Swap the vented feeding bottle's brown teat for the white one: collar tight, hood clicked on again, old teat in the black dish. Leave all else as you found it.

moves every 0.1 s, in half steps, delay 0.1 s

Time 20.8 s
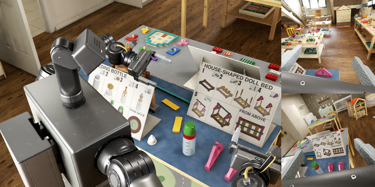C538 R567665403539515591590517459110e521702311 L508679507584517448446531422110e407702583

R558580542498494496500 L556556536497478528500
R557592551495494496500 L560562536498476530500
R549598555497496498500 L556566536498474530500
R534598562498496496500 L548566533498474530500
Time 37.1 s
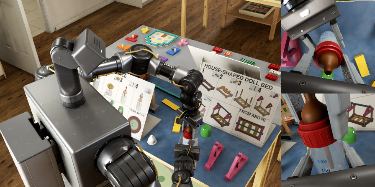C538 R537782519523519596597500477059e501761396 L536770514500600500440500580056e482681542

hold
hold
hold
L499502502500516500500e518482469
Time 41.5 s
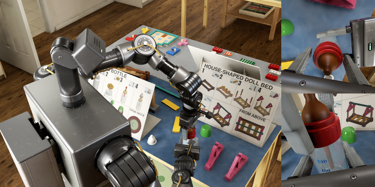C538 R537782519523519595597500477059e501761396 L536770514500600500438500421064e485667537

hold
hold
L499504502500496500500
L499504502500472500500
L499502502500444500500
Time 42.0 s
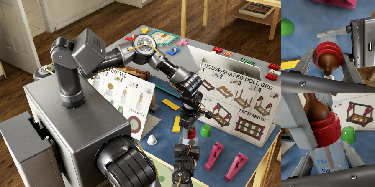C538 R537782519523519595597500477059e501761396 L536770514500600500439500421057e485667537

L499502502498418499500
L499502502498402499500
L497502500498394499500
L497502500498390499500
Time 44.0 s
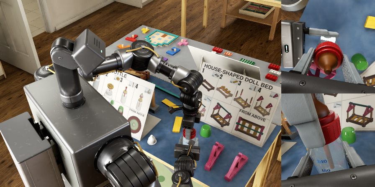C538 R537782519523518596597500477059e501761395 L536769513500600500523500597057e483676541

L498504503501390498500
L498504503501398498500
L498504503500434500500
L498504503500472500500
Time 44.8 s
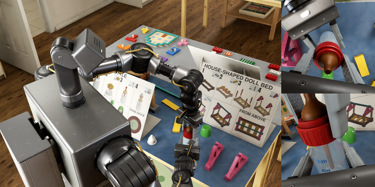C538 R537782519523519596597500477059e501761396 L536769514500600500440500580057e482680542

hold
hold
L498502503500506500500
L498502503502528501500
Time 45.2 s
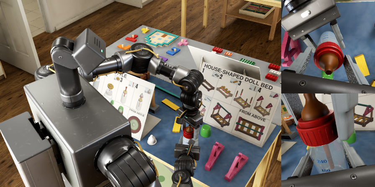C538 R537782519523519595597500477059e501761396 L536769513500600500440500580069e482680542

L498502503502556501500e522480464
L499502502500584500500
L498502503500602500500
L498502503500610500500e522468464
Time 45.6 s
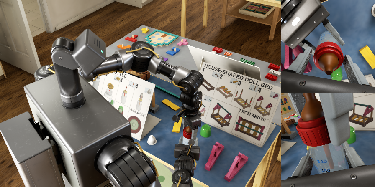C538 R537782519523519595597500477059e501761396 L536769514500600501471500596069e483677541

L498502503500612500500
L499502502500612500500
L499502502500612500500
L499502502500612500500e522468457
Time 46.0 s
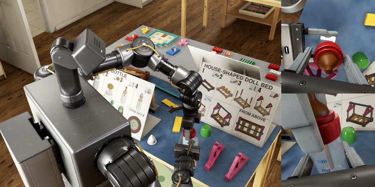C538 R537782519523519595597500477059e501761396 L536769514501600500546500589069e484671540

L498502503502612501500
L498502503502610501500e521482458
L499502502500612500500e515498469
L498504503499612502500e514506473
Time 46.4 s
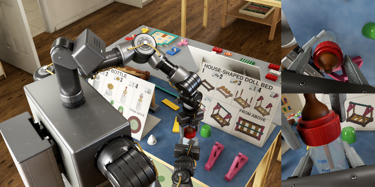C538 R537782519523519595597500477059e501761396 L536769513500600500595500531069e485666537

L498504503500612500500e514504471
L496502502500612500500e513506472
L499502502500612500500e515502469
L498502503500612500500e513508472
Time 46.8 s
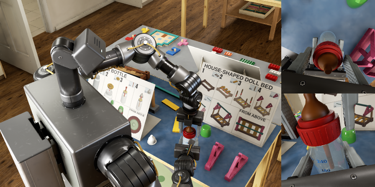C538 R537782519523519595597500477059e501761396 L536769513500600500589500455069e485666537

L498502503500612500500
L498504503500612500500e515502469
L499502502500612500500e516506472
L499502502500610500500e513512472
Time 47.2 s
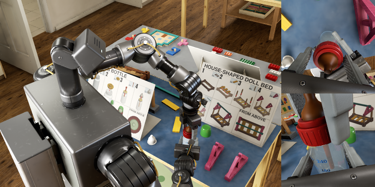C538 R537782519523519595597500477059e501761396 L536769514500600499531499405069e485666537

L498502503500610500500
L498504503500612500500e516498467
L498500503500612500500e515498469
L499504502500612500500e515504469
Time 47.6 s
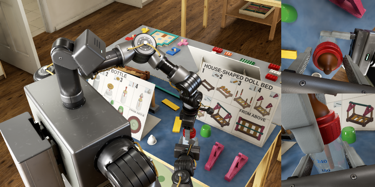C538 R537782519523519595597500477059e501761396 L536769514500600499455499411069e485666537

L498504503500612500500e515506466
L499502502500612500500e514508471
L498502503500612500500e514504471
L498504503500612500500e516498465
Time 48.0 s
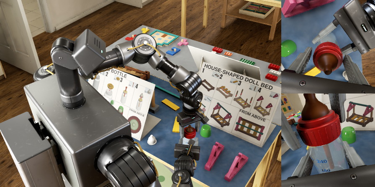C538 R537782519523519595597500477059e501761396 L536769513500600500405500468069e485666537

L498502503500604500500
L499502502500568500500
L498502503500528500500
hold
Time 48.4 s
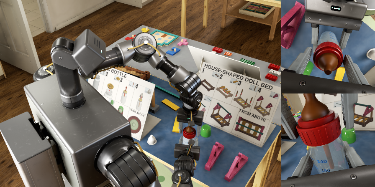C538 R537782519523519595597500477059e501761396 L536769513500600500406500534069e485664536

L498502503500500500500
hold
L499502502500500500476
hold
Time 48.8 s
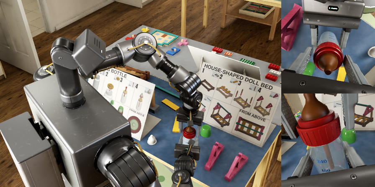C538 R537782519523519595597500477059e501761396 L536769513500600500407500536069e485664536

hold
hold
hold
hold
L499502502500486500500
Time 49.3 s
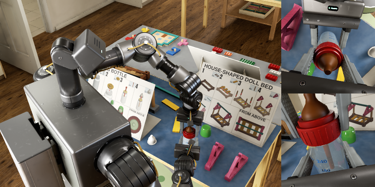C538 R537782519523519595597500477059e501761396 L536769513500600500407500536057e485664536

L499502502500458500500
L498502503500428500500
L498502503500402500500
L498502503500388500500
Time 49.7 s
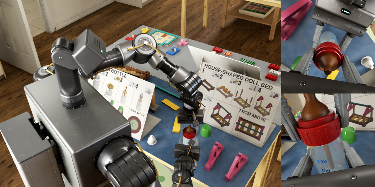C538 R537782519523519596597500477059e501761396 L536769513500600500400500502057e485666537

L498502503500384500500
L498502503500384500500
L499502502500384500500
L499502502500384500500
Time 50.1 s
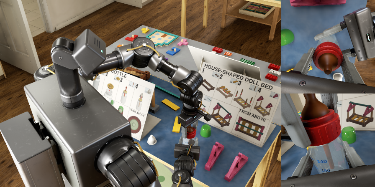C538 R537782519523519595597500477059e501761396 L536769514499600500429499430057e484672539

L497502500500384500500e512518474
L496502502498384499500e512504477
L497502500500382497500
L497502500500384500500e515502469
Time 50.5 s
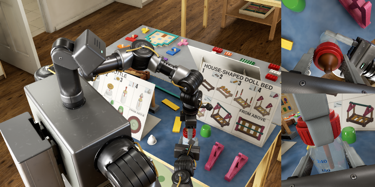C538 R537782519523519596597499477059e501761395 L536769514500600499502499400057e483676541

L499502502500384500500e516502467
L499502502498384499500e520494470
L499500502498382499500e516494472
L499500502500384500500e516496467
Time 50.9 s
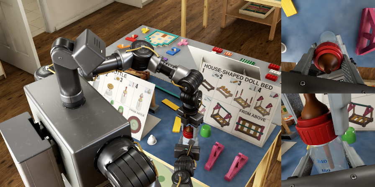C538 R537782519523519596597500477059e501761396 L536769514500600500574500433057e483676541

L499498502500382500500e515498469
L497498500500384500500e515494469
L499496502501384498500e515492469
L499496502500384500500e518492466
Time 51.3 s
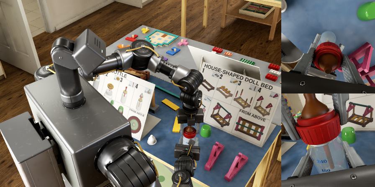C538 R537782519523519596597500477059e501761395 L536769514500600500600500508057e482676541

L499496502498384499500e520494470
L499494502498408499500
L496500502500450500500e514498471
hold
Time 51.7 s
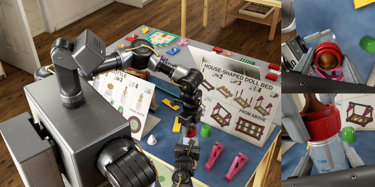C538 R537782519523519595597500477059e501761396 L536767513501600500570500571057e482675542

hold
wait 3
L498504503
L496506505
hold
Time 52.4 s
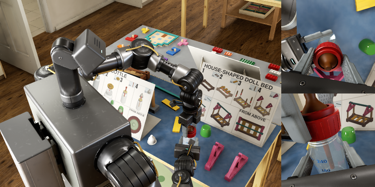C538 R537782519523519595597500477059e501761396 L536767514500600500569500572057e483675541

hold
hold
L497496500500508500500
L497490500500518500500
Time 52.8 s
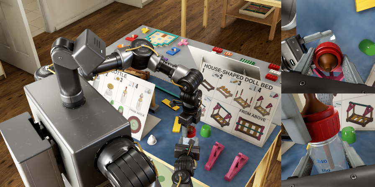C538 R537782519523519595597500477059e501761396 L536768514500600500569500572057e482675541

L498484503500528500500
L498482503500536500500
L498476503500540500500
L499470502500542500500
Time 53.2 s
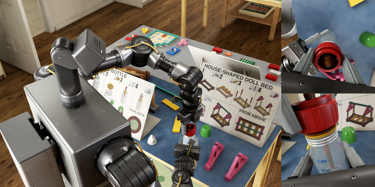C538 R537782519523519595597500477059e501761396 L535764514500600500583500556057e482672542

L498462503500540500500
L498456503500540500500
L500456507499540502500e514454471
L501460513499542502500e515454466
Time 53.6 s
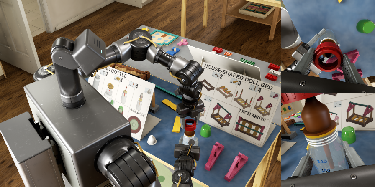C538 R537782519523519595597500477059e501761396 L535756514501600500595499530057e482665543

L503474527500542500500
L505492541500540500500
L506506549500540500500
L506514549500540500500
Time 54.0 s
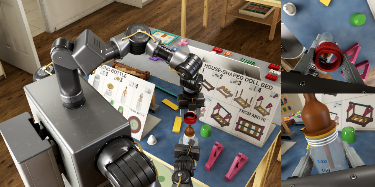C538 R537782519523519595597500477059e501761396 L536751519500600500600500502057e481658543

L506518546500540500500
L507524545500540500500
L506532539500540500500
L506538536501542498500
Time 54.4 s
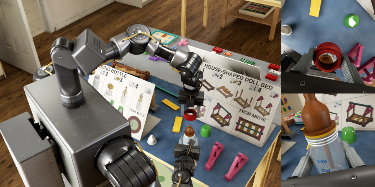C538 R537782519523519595597500477059e501761396 L538755528500600500596500473057e480659544

L503540530501542498500
L502544524500542500500
L502546521500540500500e521540468
L502548521500540500500e520546470
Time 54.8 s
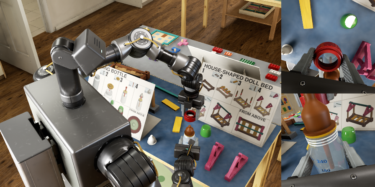C538 R537782519523519595597500477059e501761396 L539763533500600500585500447057e481663543

L502546521500540500500e520548470
L501546518500542500500e519542464
L501546518501540498500e519542467
L500548520501540498500e519546464
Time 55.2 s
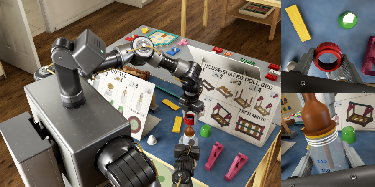C538 R537782519523519595597500477059e501761396 L540772537500600500566500425057e482672542

L502548521500540500500e519550457
L500546520500542500500e519546457
L501548516500542500500e517544453
L499544514500542500500e517546450
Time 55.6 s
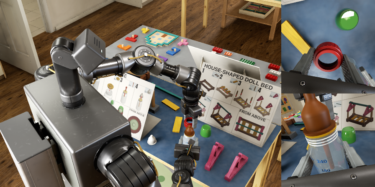C538 R537782519523519595597500477059e501761396 L540781541500600500542500409057e483681539

L499544509500540500500e517548446
L496544505500540500500
L498544503501540498500
L496540502501540498500
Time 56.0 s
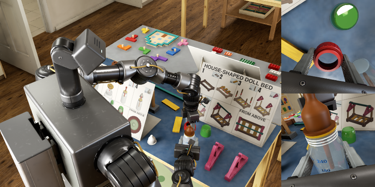C538 R537782519523519595597500477059e501761396 L541789542500600500515500401057e484690534

L496534502500536500500
L496532502500528500500
L497530500500516500500
L494530501500506500500
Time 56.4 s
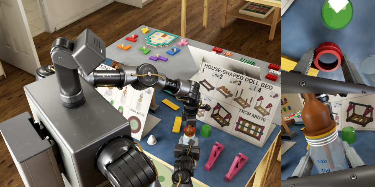C538 R537782519523519595597500477059e501761396 L541796542500600500492500400057e485696530

hold
L494508501
hold
hold
L496504502500500500515
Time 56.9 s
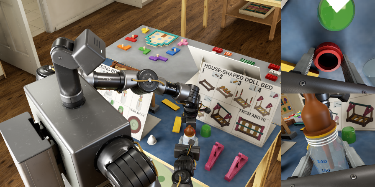C538 R537782519523519595597500477059e501761396 L541799542500600500490500400057e484700527

hold
hold
hold
hold
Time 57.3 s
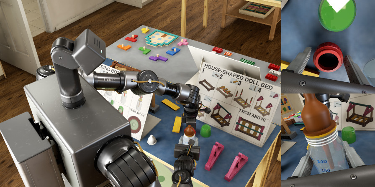C538 R537782519523519595597500477059e501761396 L541799543500600500490500400072e484700526

hold
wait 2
L494488501
L494466501
L495446504501498496500e503438540
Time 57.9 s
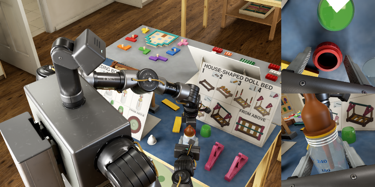C538 R537782519523519595597500477059e501761396 L541797542500600500490500400072e484699527

L498430503499496487500e484428573
L500418503498496479500
L501410496497494470500
L495410486498492466500
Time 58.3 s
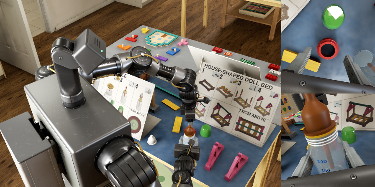C538 R537782519523519595597500477059e501761396 L541782542510599500493501400072e479685544

L487410471495490462500
L477418456497490460500
L468424445497490460500
L465434440498490462500
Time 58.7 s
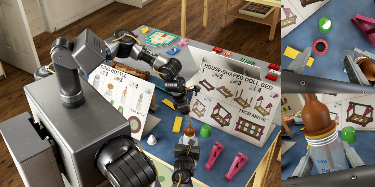C538 R537782519523519595597500477059e501761396 L538764535536593501500501400072e464674564

L460448433498490462500
L457466427501490461500
L459488423501490461500
L470508429501490461500
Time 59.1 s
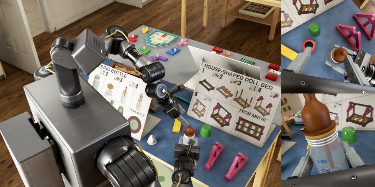C538 R537782519523519595597500477059e501761396 L530753521560580505508501400072e455673571

L501538454500490466500e537570463
L533560485502492470500e518590469
L547560507503494482500e510586473
L539550514501498491500
